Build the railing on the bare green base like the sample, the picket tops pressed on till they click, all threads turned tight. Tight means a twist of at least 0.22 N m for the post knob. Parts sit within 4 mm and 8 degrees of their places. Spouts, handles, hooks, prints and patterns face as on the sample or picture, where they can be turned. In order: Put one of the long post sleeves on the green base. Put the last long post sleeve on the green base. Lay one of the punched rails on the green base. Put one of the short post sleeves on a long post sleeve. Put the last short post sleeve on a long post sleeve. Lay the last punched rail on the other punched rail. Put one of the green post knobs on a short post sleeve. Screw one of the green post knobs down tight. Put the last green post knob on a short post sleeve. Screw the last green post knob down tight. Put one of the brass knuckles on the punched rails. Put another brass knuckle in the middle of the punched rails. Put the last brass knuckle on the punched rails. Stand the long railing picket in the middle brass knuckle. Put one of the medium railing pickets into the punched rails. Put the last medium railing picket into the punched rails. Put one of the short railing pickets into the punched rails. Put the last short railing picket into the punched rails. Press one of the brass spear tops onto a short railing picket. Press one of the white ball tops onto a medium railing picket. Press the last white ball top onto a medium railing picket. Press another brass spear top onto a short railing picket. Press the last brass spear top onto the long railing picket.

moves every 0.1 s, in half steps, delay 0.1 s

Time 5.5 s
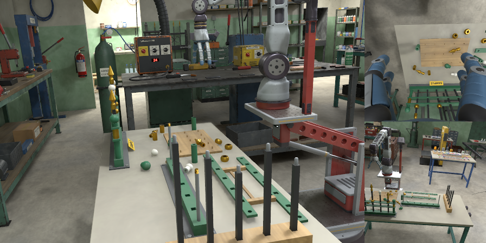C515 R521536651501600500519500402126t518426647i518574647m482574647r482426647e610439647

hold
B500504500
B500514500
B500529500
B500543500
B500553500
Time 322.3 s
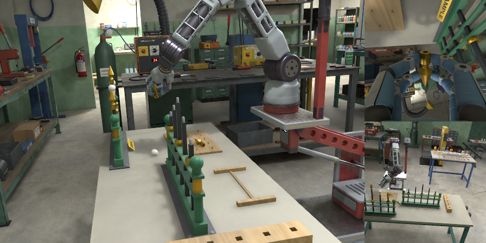C515 R468561604462565565409486461012t519486646i518515646m482516646r482484646e558459597

R532478388545448522500
R534490384543446522500
R537498381538446524500
R536502379532446523500t499519491i501473486m501472487r501528486
R535502380525446523500
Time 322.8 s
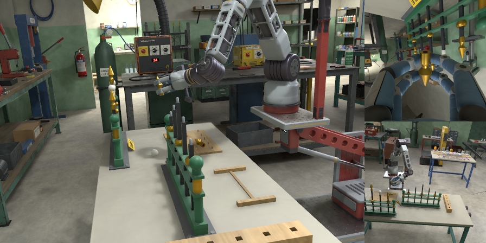C515 R476554573421527555442496419012t519486646i518515646m482516646r482484646e567461580

R533504380517450522500i501473486m501472487r501528486
R532504382511456522500i501473486m501472487r501528486
R530504387504462517500i501473486m501472487r501528486
R527506401501468513500i501473486m501472487r501528486
R517518436501480507500i501473486m501472487r501528486
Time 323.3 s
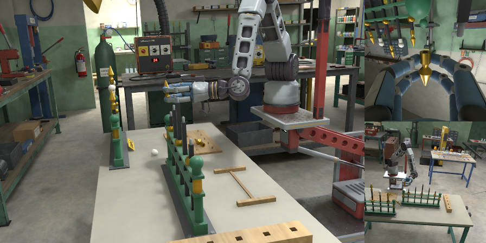C515 R485555539402504518482502402012t518486646i518515646m482516646r482484646e572468566

R506532470501492503500i501473486m501472487r501528486
R501522492i501473486m501472487r501528486
R500510500i501473486m501472487r501528486
R499500502i501473486m501472487r501528486
Ri501473486m501472487r501528486
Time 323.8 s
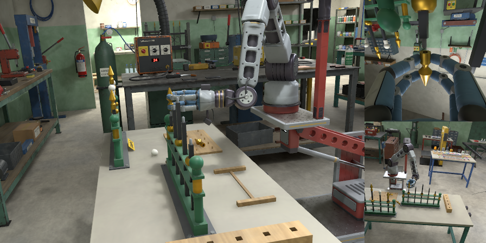C515 R487559530400500509491502400012t518486646i518515646m482516646r482484646e572473560

Ri501473486m501472487r501528486
R497502501502500501500i501473486m501472487r501528486
R497504501504500501500i501473486m501472487r501529486
R497508501i501473486m501472487r501529486
R499510502i501473486m501472487r501528486
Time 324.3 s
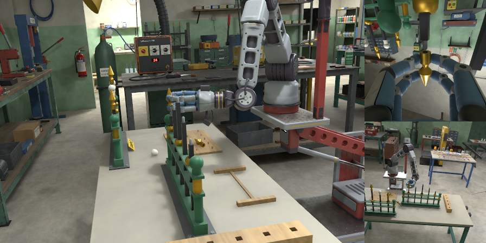C515 R487560530400499509491504400012t518486646i518515646m482516646r482484646e572474559

R500512500i501473486m501472487r501528486
R500512500i501473486m501472487r501528486
R500510500i501473486m501472487r501528486
R500510500i501473486m501472487r501528486
Ri501473486m502472487r501528486
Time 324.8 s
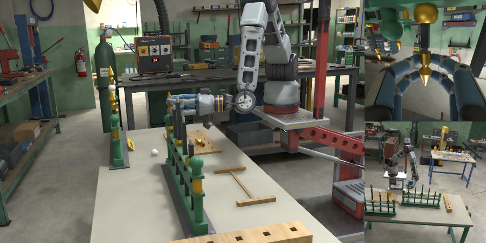C515 R487563530400499509491503400012t518486646i518515646m482516646r482484646e571476558

Ri501473486m502472487r501528486
Ri502473486m502472487r502528486
Ri502473486m502472487r502528486
Ri502473486m502472487r502528486
R500504500i502473486m502472487r502528486
R502506501i502473486m502472487r502528486
R500508500i502473486m502472487r502528486
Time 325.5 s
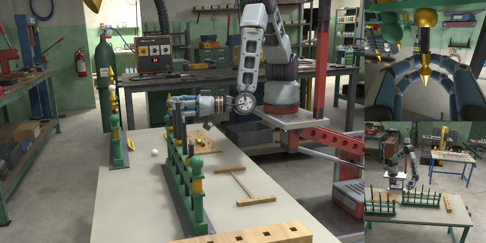C515 R487564530400499509491504400012t518486646i518515646m482516646r482484646e570477557

R500506500i502473486m502472487r502528486
R500510500i502473486m502472487r502528486
R502512501i502473486m502472487r502528486
R500516500i502473486m502472486r502529485
R500518500i502473486m502472486r502529485
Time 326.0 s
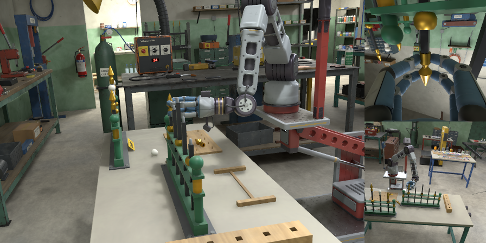C515 R487565530400498509491503400012t518486646i518515646m482516646r482484646e570478556

R499520502t501519491m500471485r500528486
R501522503
R499526502
R498500499501500498500
R500500500
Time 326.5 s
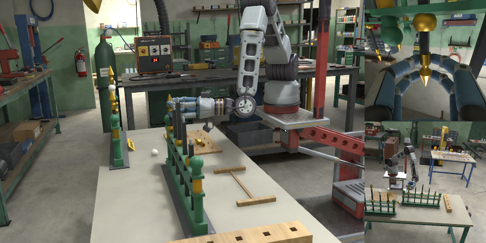C515 R487565530400497509491503400012t518486646i518515646m482516646r482484646e569479556

hold
hold
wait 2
R500496500501498498500
R500492500
R500490500500500500500
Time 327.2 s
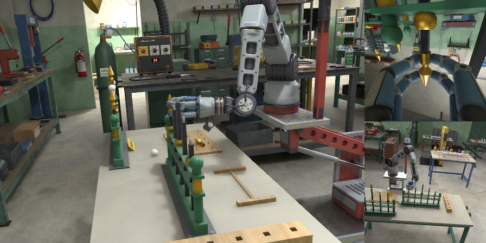C515 R487565530400499508492504400012t519486646i518515646m482516646r482484646e570478557

R500494500
hold
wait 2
R500502500
R500508500t499514493i500479490m500478490r500522490
Rt500505498i500492497m500492497r500508497
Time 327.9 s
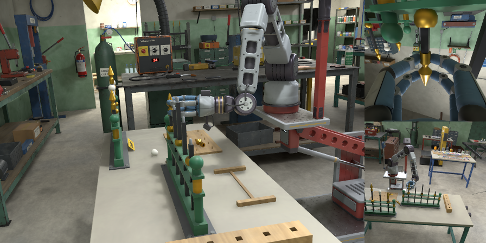C515 R487564530400499509491504400012t519486646i518515646m482516646r482484646e570477557

Rt500499500i500500501m500500501r500500501
Ri500501500m500501500r500499500
hold
Rt500500499i500501499m500500499r500500499
Rt500497499i500502499m500502499r500498499
Rt500492500i500507500m500507500r500493500
Rt500488501i500510501m500512500r500489500
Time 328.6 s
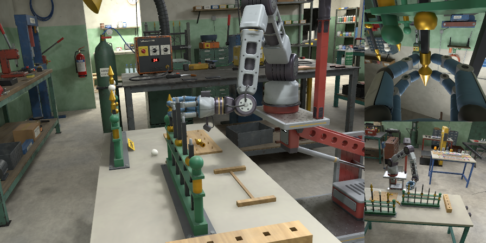C515 R487565530400499509491504400019t519483646i518518646m482519646r482481646e570478557

Rt500491501i500509501m500509501r500492501
Rm500504500r500496500
hold
R504500500
R524500499
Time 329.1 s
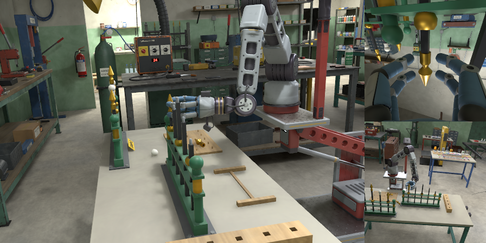C515 R487565530400499509491504400039t519472647i518527647m482528646r482472646e570478557

R546504497503500497500
R550526499524504484500
R541546499545508468500t500502500i500498500m500499500r500501500
R528552500553510459500t500505500i500495500m500495500r500505500
R517550500553508454500
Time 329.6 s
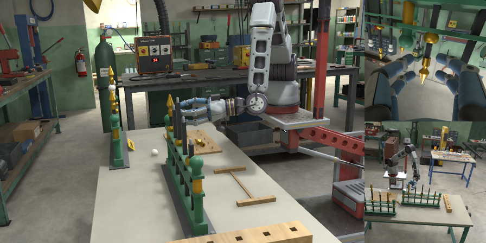C515 R497572530402512514490527404037t519473647i518527647m482527646r482472646e576476555

R511546500550504451500t500505500i500495500
R511542500547500448500t500501500i500499500m500499500r500501500
R511542500542494444500t500506498i500492498m500492498r500508498
R509542499537486439500t500501500i500499500m500499500r500501500
R508542501533480440500t500502500i500497500m500498500r500502500
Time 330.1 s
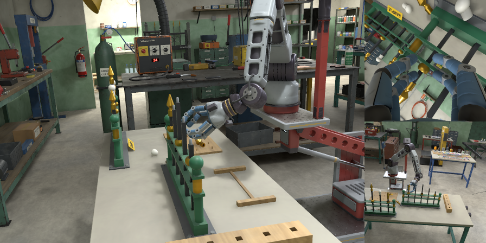C515 R501585530417548526514565425023t519480646i518520646m482520646r482480646e577473557

R509544504528474440500t500508498i500489497m500489497r500511497
R511548504522468440500t500499501i500501501m500500501r500500501
R509552504517464442500i500503501
R509562504513460447500
R509570506508462454500
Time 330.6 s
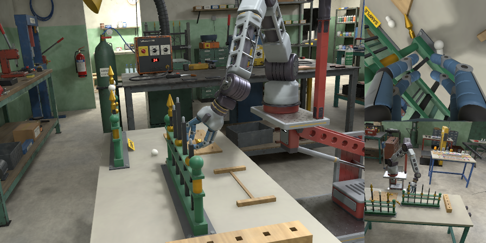C515 R505600531446582521566557450022t519480647i518518646m482519646r482481646e572470563

R499564508503476471500
R488550508503490488500
R490528504
hold
hold
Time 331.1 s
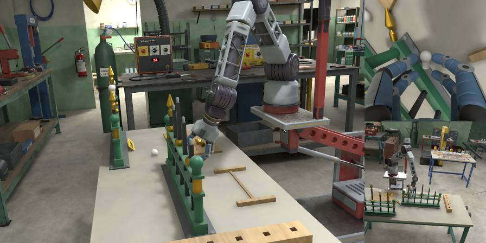C515 R504613532459590517582544463024t519479647i518520647m482520647r482480647e563476563

R492510503492498493500i500501500m500501500r500499500
R484522507486496486500t500498500i500502500m500503500r500498500
R480532511487496484500i500502500
R482534508490496487500
R485532505494498493500r500499500
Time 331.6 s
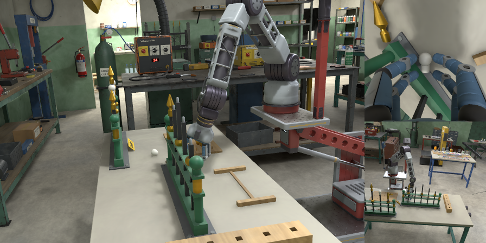C515 R501618533467594509586533462028t519478647i518522647m482522647r482478647e558477565

R490528503
R495518502
hold
hold
Rt500503500i500498500m500498500r500500501
Rt500506500i500495500m500494500r500504501
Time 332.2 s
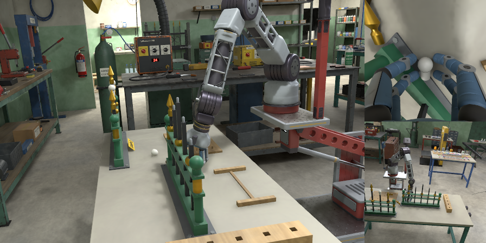C515 R500623534469595507587531462028t519478647i518522647m482523647r482480646e554481565

Ri500495500
Rt500506500i500495500m500494500r500505500
Rt500506500i500495500m500494500r500506500
Rt500506500i500495500m500494500r500506500
Rt500502499i500499499m500498499r500502499
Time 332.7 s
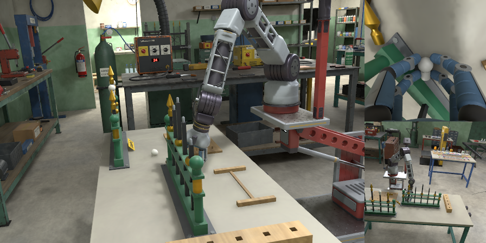C515 R499623534469595507587531461014t519486647i518516647m482516647r482485647e554481565

Rt500508496i500488495m500487494r500513494
Rt500515492i500477489m500477488r500523488
Rt499521490i500470485m500469484r500530484
Rt499519490
Ri500476487m500471485
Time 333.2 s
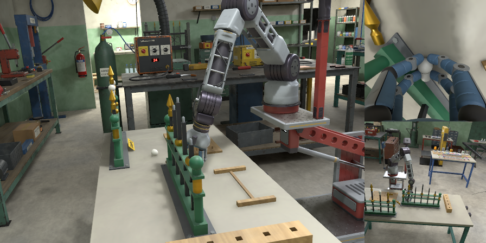C515 R500623534469595507587531461000t519493644i518509644m482514646r482486646e554481565

Rt499507496i500487494m500479491r500522490
Ri500488494m500480491r500521490
hold
R501496498
R507476499
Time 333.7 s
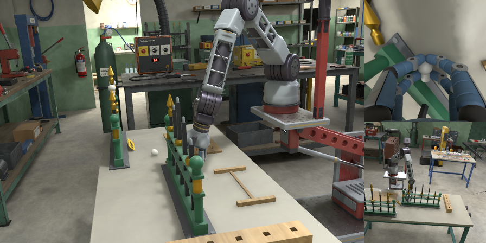C515 R500623534469595507587531461000t519494644i518508644m482514646r482486647e554481565

R517450496500498500500
R526420489504484506500
R529400481510468513500t499508496i500486493m500478490r500523489
R532390474516454519500t499510495i500483491m500475488r500526487
R528394473521446523500t499512493i500481489m500473486r500528485
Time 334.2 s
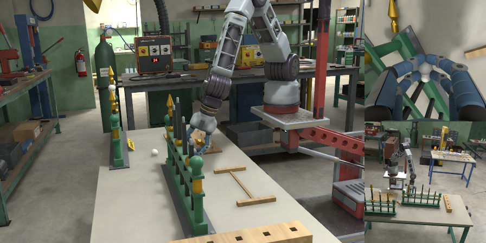C515 R505604531462592505590538478000t519494644i518508644m482514646r482486647e564470569

R528402473526444526500t499513493i500480488m500471485r500529484
R525410476528444526500i500480489
R523416475529444529500
R522420478530446532500
R522422478532448532500
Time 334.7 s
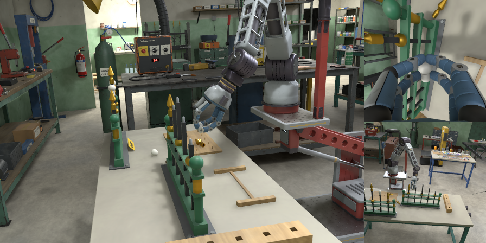C515 R511578523439579501574557535000t519494643i518507643m482514646r482486646e581457576

R522424478534450533500
R519428475535452536500
R518430471532452539500
R518430466531454541500
R518432460533456541500
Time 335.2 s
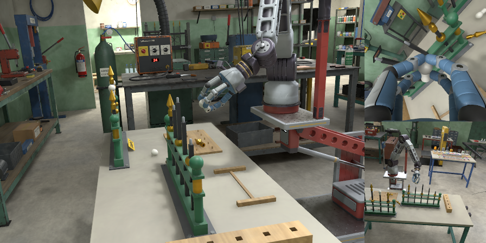C515 R515557516418556488527556579000t519494643i518507643m482514646r482486646e592451582

R513442445534458544500
R507454429533458546500
R495474412533460548500
R481490402533466548500
R458500395528472548500
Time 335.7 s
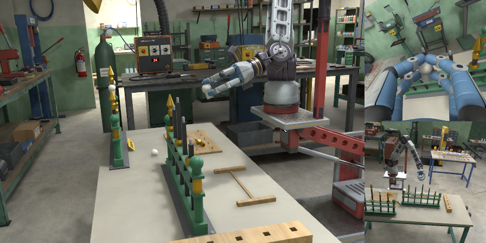C515 R516544496409527468475527593000t519494643i518507643m482514646r482486646e595453577

R437502399523478546500
R425506412513486538500
R428506428505492530500
R451520455503496519500
R475532481
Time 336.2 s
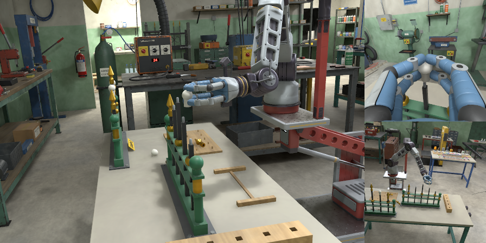C515 R500545473409501457457500591000t519494643i518507643m482514646r482486646e583470558

R491524496
hold
hold
hold
hold
R498502499500500494500
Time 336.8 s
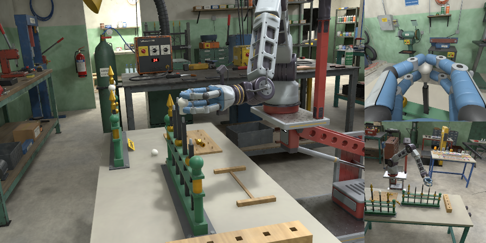C515 R498549472410500457457499590000t519494643i518507643m482514646r482486646e580475554

R496504499501500487500
R496504499502500490500
R498508499
R500510500
R500508500
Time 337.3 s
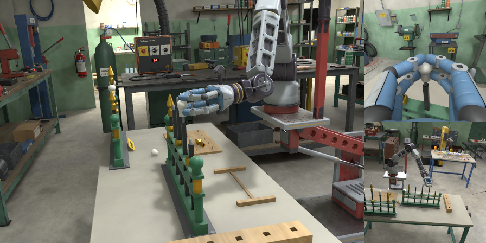C515 R497551471410506457457501590000t519494643i518507643m482514646r482486646e581474555

R500508500
R500508500
R502508501
R502508501
hold
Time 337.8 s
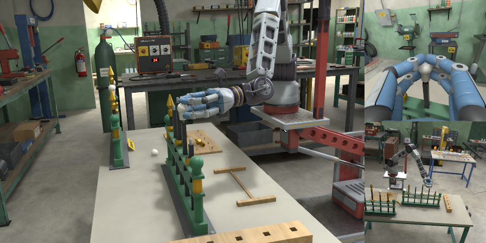C515 R498553471410506457457501590000t519494643i518507643m482514646r482486646e580475554

hold
hold
R498502499
R498504499
R500508500
R500508500
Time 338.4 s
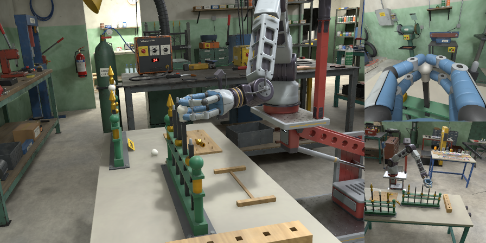C515 R497554471410506457457501590000t519494643i518507643m482514646r482486646e580476553

R500508500
R500510500
R500514500
R500516500
R501520503
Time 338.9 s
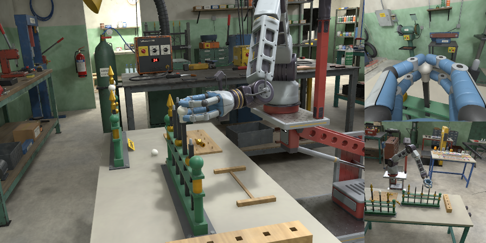C515 R497555471410505457457501590000t519494643i518507643m482514646r482486646e580477552

R501522503
R500524500
R500528500
R499532502
R500500500
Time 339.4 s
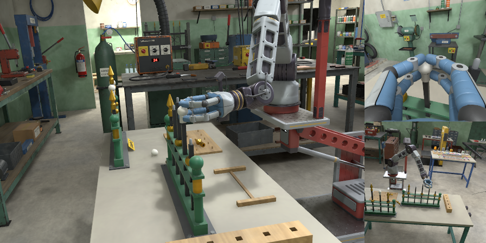C515 R498555471410504457457501590000t520494643i518507643m482514646r482486646e579477552

R500500500501500496500
hold
hold
hold
hold
R499496502503500499500
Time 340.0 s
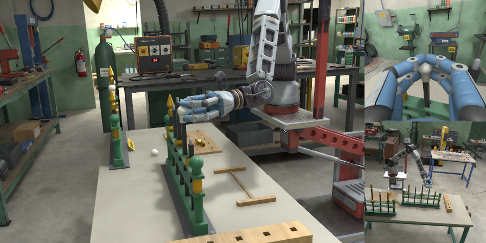C515 R498555471410505457457502590000t519495643i518507643m482514646r482486646e580477552

R499490502
hold
hold
hold
R502500501
R500504500t499511494i500481490m500472486r500529485
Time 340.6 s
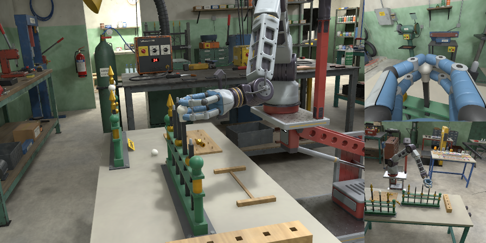C515 R497554471410506457457501590000t519495643i518507643m482514646r482486646e580476553

Rt499504497i500490494m500481491r500520490
Rt499489502i500507501m500499498r500501498
Rt499479503i500520503m500512500r500488500
Rt499478503i500523504m500515501r500486500
Ri500519503m500515501r500485501
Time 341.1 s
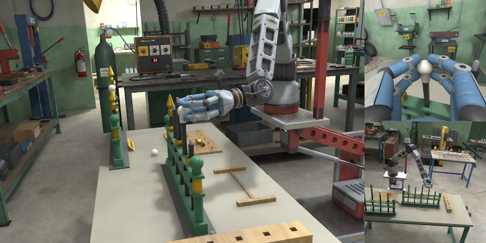C515 R497554471410506457457501590020t518481646i518517645m482519646r482481646e580476553

Rt500495501i500508501m500507501r500493501
Ri500502500m500502500r500499500
R506502502i500499500m500499500
R525502512
R544500530497502497500t500499500i500501500m500501500r500499500
